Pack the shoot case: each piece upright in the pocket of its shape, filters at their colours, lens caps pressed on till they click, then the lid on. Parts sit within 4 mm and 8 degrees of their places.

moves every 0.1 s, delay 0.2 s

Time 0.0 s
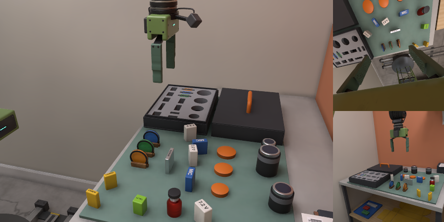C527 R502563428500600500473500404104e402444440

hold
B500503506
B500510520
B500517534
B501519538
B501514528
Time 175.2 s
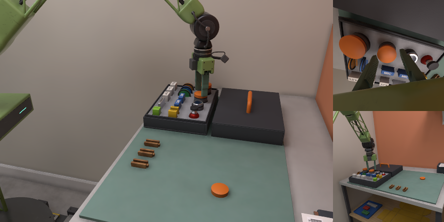C527 R536608502500600500524500403057e447471493

R499494446
R500498445
R500499445
R500500445
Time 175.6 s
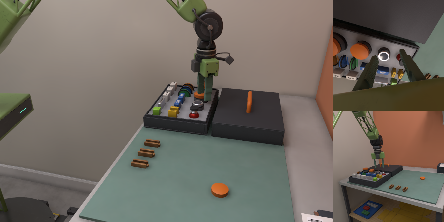C527 R536605479500600500525500403057e446470480

R500500445
R500500445
R499500445
R499500444
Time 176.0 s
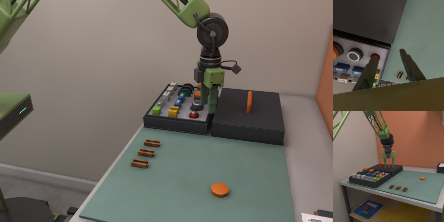C527 R536605455500600500524500403057e446471466

R500500444
R500500445
R500500445
R500502445
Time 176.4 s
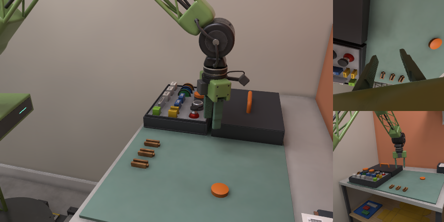C527 R536605431500600500525500403057e446473453

R500505445500500500497
R500509446
R499515448
R500524456
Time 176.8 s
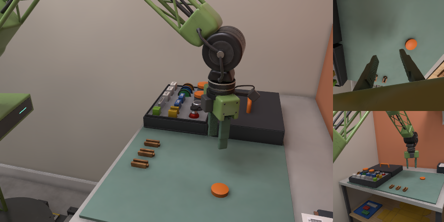C527 R536607407500600501525501403054e446478438

R500530466
R500529480
R500524491
R500515498
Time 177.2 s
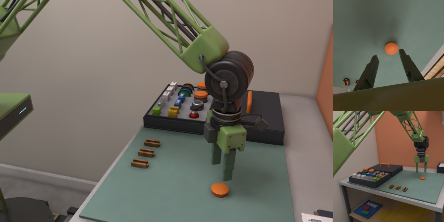C527 R536619392500600501525501403054e450487428

R500509500
hold
hold
R500500500
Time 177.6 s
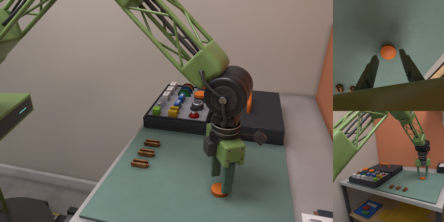C527 R536623391500600500525500403054e452490427

hold
R500501500
R500504500
R501507501
R501510501
R500512500
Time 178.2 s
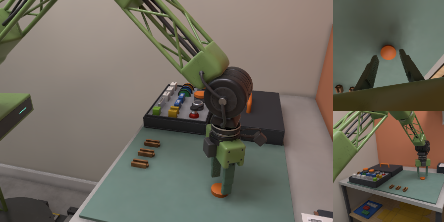C527 R536624391500600500525500403054e452491427

R500511500
R500508500
hold
hold
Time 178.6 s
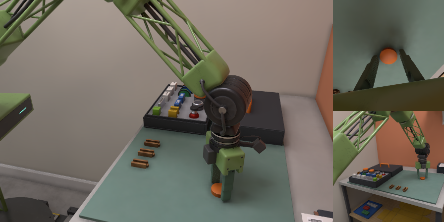C527 R536629391500600500525500403054e454493426

R500500500500500500460
R500500500500500500460
R500500500500500500460
R500500500500500500460
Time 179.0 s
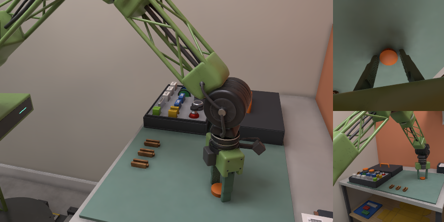C527 R536630391500600500525500403051e454493426

R500500500500500500490
R500500500500500500490
R500500500500500500490
hold
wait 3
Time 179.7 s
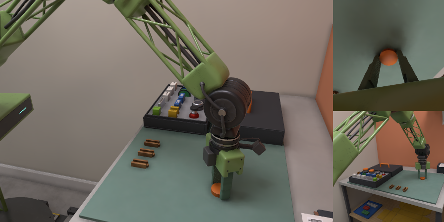C527 R536630391500600500525500403042e454493426

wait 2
R500490500
R500479502
R499466508
R499459515
R499458526
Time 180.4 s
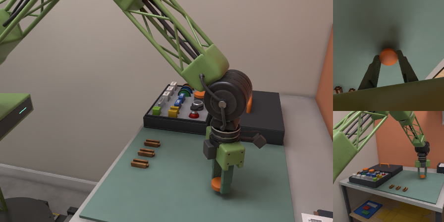C527 R536621393500600500525500403042e451488428

R499464537
R498474546
R497482551
R498490553
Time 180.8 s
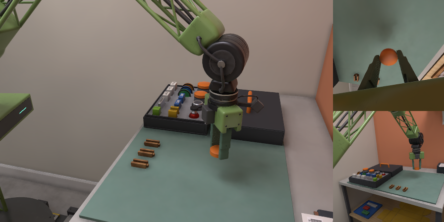C527 R535606408500600500525500403042e445477439

R498496554
R498499554
R498500555
R497500555
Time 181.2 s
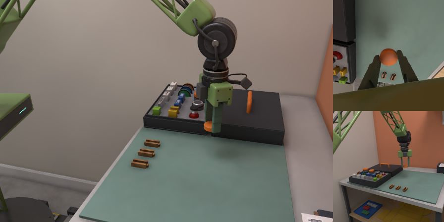C527 R534603431500600500525500403042e444471453

R497499555
R497500555
R498501555
R498501555
